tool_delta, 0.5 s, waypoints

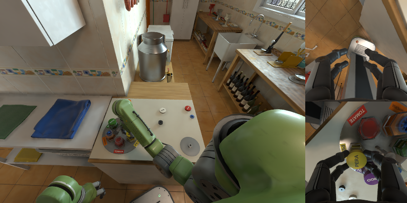R -141 669 344, 0 100 0, -79 0 62, 33, tips 19 -24 146, 18 25 146, -18 28 146, -18 -25 146. L -263 668 26, 0 100 0, 67 0 74, 40, tips 18 28 147, 18 -28 146, -18 -28 146, -18 28 147. Base. Camera 766, 0 74 68, 100 0 0

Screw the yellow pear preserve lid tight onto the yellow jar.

R500500499500500502520t500488500i500512500m500510500r500488500 L500500500500500500499i500500500m500500500r500500500 B500500500
